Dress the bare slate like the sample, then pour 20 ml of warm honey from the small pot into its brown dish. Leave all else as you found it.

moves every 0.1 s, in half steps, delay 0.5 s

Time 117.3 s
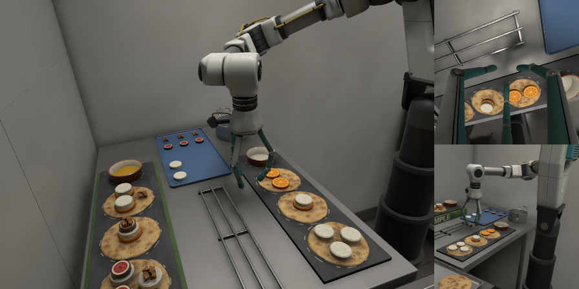C526 R511610416500600500550500586054t500467699i529517699m471517699e529532503

R389504561500490502500
R401506554
R416508546500494502500
R435510534500496502500
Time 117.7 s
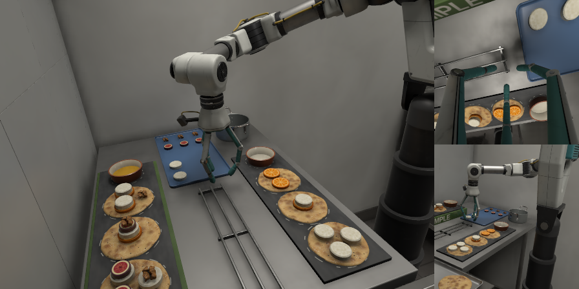C526 R494610425501600500545499589054t500467699i529517699m471517699e529529506

R454512524
R473508515
hold
hold
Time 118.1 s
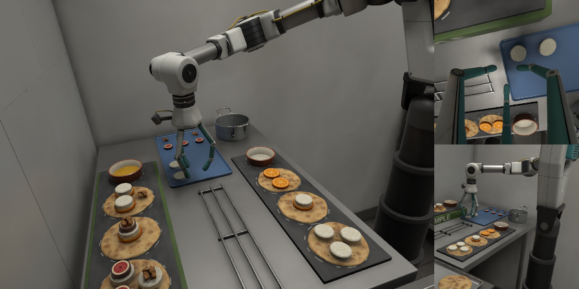C526 R473612436501600500539500592054t500467699i529517699m471517699e528527505

hold
hold
R504512498
R502526498
